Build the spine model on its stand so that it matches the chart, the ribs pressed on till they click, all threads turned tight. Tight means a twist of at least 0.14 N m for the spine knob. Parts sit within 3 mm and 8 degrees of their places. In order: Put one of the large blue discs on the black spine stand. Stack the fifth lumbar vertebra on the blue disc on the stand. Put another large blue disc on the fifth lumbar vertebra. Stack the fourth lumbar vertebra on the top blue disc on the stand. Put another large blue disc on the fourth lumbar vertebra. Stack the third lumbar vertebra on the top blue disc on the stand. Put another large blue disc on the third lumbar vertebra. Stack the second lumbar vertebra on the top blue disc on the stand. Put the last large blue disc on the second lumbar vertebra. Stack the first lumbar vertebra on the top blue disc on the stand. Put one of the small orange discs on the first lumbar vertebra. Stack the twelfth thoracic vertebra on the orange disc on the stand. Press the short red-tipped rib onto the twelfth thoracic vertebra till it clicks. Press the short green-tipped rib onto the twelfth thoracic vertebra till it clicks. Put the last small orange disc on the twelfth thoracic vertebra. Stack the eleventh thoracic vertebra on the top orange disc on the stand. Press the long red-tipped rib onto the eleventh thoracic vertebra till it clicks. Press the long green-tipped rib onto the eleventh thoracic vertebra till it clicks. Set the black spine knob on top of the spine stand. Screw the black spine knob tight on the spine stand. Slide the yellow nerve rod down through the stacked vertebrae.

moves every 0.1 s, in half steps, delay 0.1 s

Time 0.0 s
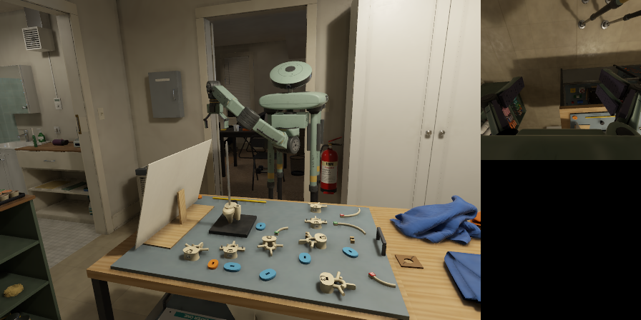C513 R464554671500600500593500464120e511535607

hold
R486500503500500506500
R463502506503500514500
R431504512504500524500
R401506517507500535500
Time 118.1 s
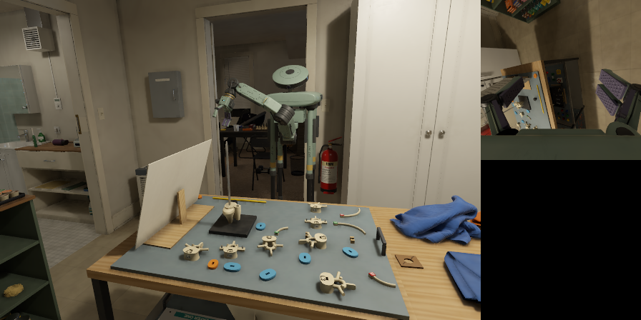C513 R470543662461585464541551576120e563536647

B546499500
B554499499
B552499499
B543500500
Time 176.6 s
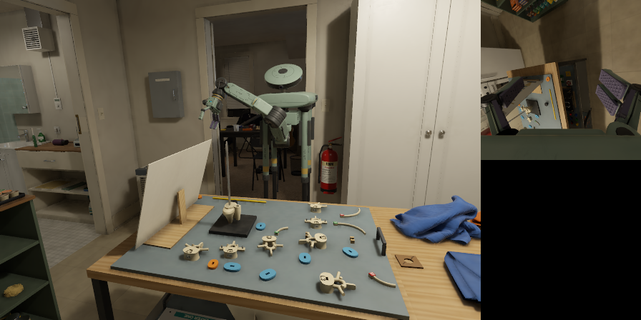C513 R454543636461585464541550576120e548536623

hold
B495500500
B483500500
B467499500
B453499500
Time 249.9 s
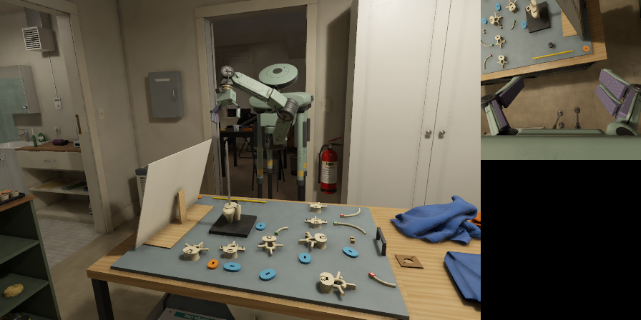C513 R485534590496589454411518542120e564526617

B470500500
B487500500
hold
hold
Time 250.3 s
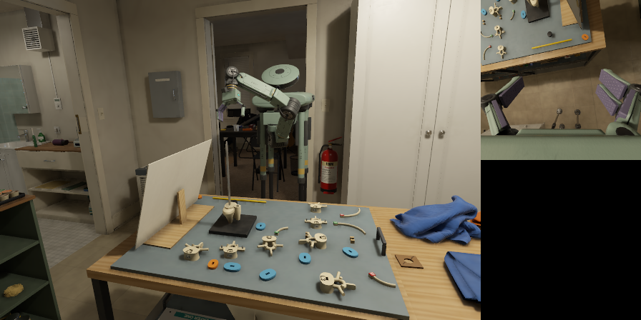C513 R489534604496589454411518542120e569526630

hold
hold
hold
hold
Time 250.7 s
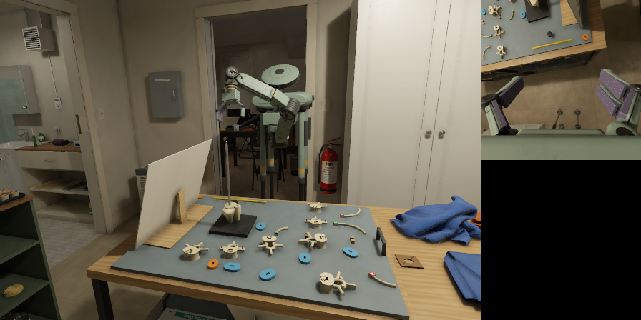C513 R489534602496589454411518542120e569526630

B501500500
B508500500
B521500500
B536500500
B549500500
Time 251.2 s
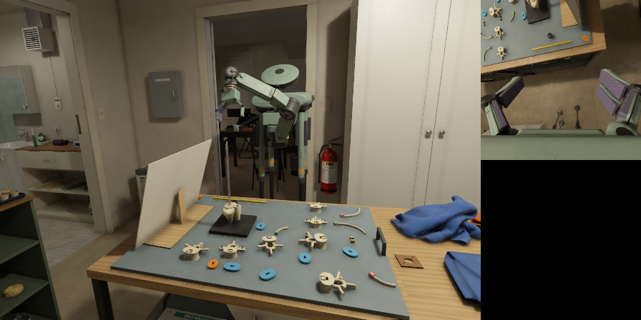C513 R488534598496589454411518542120e566526623

B558500500
B560499500
B556499500
B547500500
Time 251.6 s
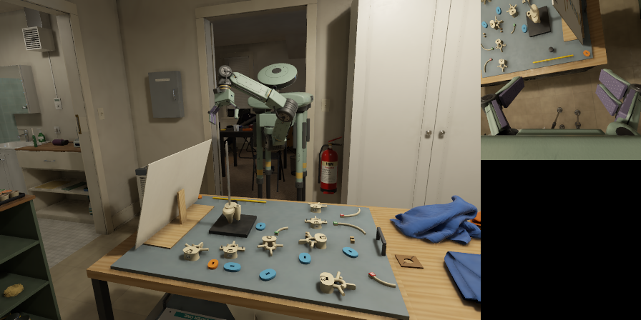C513 R480534579496589454411518542120e560526606

B534500500
B517500500
hold
hold
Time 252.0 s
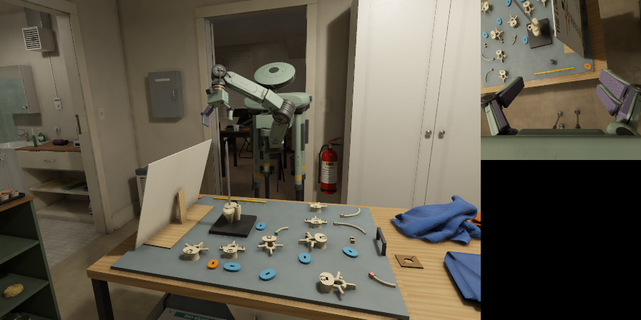C513 R475535564496589455411518542120e554526591

hold
hold
hold
hold
